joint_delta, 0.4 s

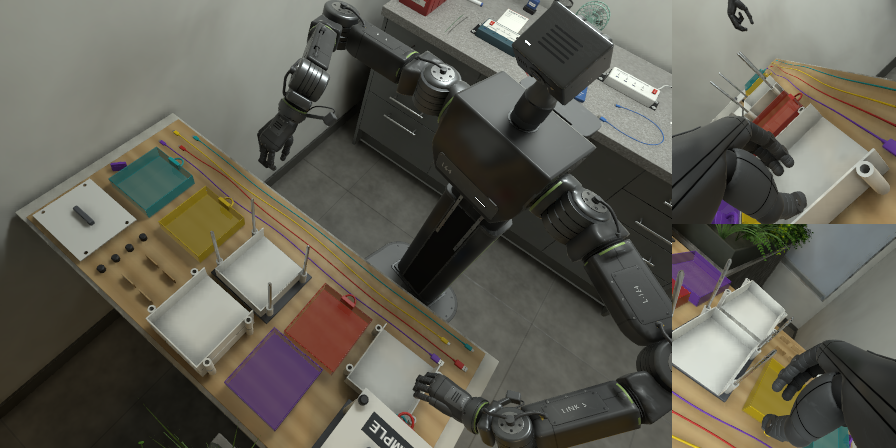R joints 86 82 -74 126 74 -69 37, 461 -299 257, 0 -1 -100, 98 18 0, 22, tips 13 22 104, 20 56 105, 5 56 105, -8 34 56, -18 33 50. L joints 102 74 -126 97 -37 49 93, 449 300 107, 3 -17 -98, -19 97 -17, 25, tips 12 -20 104, 18 -58 106, 3 -59 105, -11 -59 102, -23 -60 92. Torso joints 799. Base. Camera 796 209 1010, -40 -34 -85, -79 59 14

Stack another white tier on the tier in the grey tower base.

R500500500500500500500499t500499500i500499500m500500499r500500500l500500500 L440478504471532468445501t500500500i500500500m500500500r500500500l500500500 B500500500
